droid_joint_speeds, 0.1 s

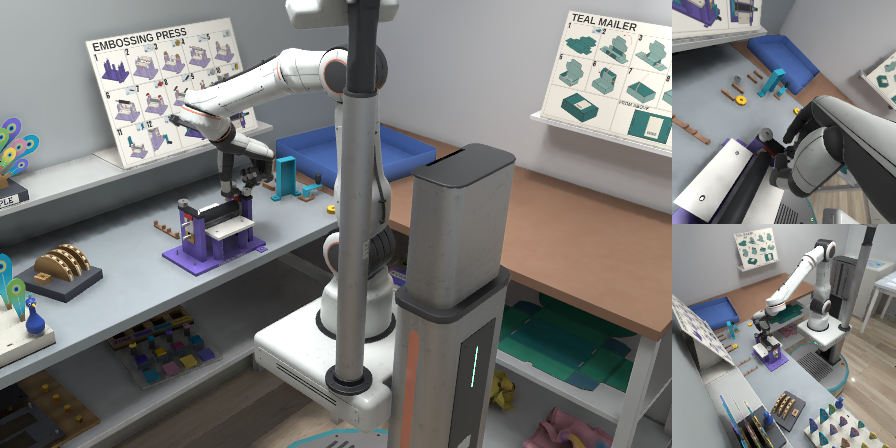R joints -8 -2 119 -64 84 85, 500 -72 134, 0 0 -100, 9 -100 0, 11, tips 25 44 155, 25 90 156, 9 62 105, -14 57 93, -30 55 84. Torso joints 401. Base. Camera -752 971 889, 60 -66 -46, -73 -68 2

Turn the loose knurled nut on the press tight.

[0.05, -0.19, 0.19, 0.00, -0.04, -0.02, 0.94, 0.000, 0.000, 0.000, 0.000, 0.000, 0.000, 0.000, 0.000, 0.000, 0.000, -0.001, 0.010, 0.000, 0.000, 0.000, 0.000, 0.000, 0.000, 0.00]
